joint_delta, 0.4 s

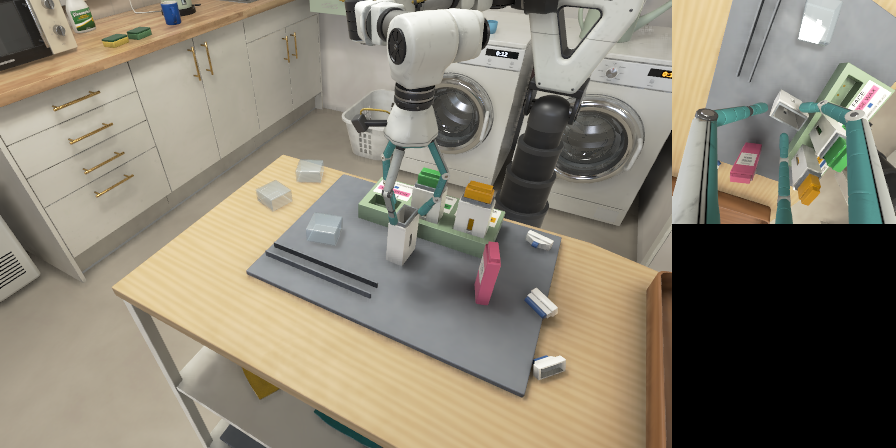R joints 87 29 -79 87 84 -98 -124, 662 -123 135, 1 0 -100, -100 -1 -1, 55, tips 0 -34 199, 29 17 200, -29 17 200. Torso joints 359. Base. Camera 1221 122 601, -63 -45 -64, -56 83 -3

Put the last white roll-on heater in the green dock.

R473502491504478525501501i500500500m500500500 B500500500
